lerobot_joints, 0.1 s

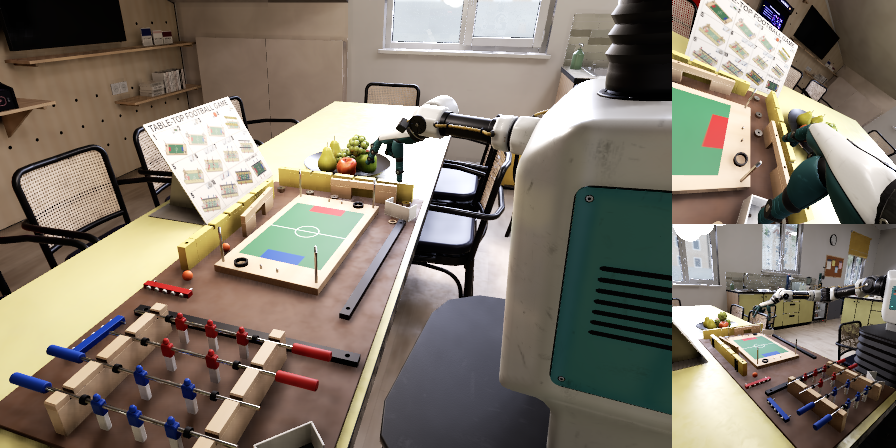R joints 9 75 77 69 -41 12, 487 -689 892, 20 -2 -98, 91 -35 20, 96, tips 16 -10 124, 24 103 125, 6 104 125, -10 40 66, -21 39 60. Torso joints 266. Base. Camera 76 376 1286, 42 -79 -45, -88 -47 0
{"j1.pos": 8.6, "j2.pos": 75.2, "j3.pos": 76.7, "j4.pos": 68.8, "j5.pos": -41.1, "j6.pos": 11.7, "grip.pos": 100, "thumb_x.pos": 15.7, "thumb_y.pos": -9.7, "thumb_z.pos": 123.8, "index_x.pos": 24.0, "index_y.pos": 102.6, "index_z.pos": 125.4, "middle_x.pos": 5.9, "middle_y.pos": 104.3, "middle_z.pos": 125.2, "ring_x.pos": -10.1, "ring_y.pos": 39.7, "ring_z.pos": 66.1, "little_x.pos": -21.3, "little_y.pos": 38.7, "little_z.pos": 59.9, "t1.pos": 266.4, "forward.pos": 0.0, "left.pos": 0.0, "turn_left.pos": 0.0}

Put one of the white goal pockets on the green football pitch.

{"j1.pos": 17.0, "j2.pos": 73.4, "j3.pos": 66.1, "j4.pos": 84.0, "j5.pos": -53.8, "j6.pos": -8.3, "grip.pos": 100, "thumb_x.pos": 15.1, "thumb_y.pos": -10.4, "thumb_z.pos": 123.9, "index_x.pos": 24.2, "index_y.pos": 104.4, "index_z.pos": 125.3, "middle_x.pos": 5.9, "middle_y.pos": 104.2, "middle_z.pos": 125.3, "ring_x.pos": -10.2, "ring_y.pos": 39.8, "ring_z.pos": 66.0, "little_x.pos": -21.0, "little_y.pos": 38.6, "little_z.pos": 59.7, "t1.pos": 266.3, "forward.pos": 0.0, "left.pos": 0.0, "turn_left.pos": 0.0}
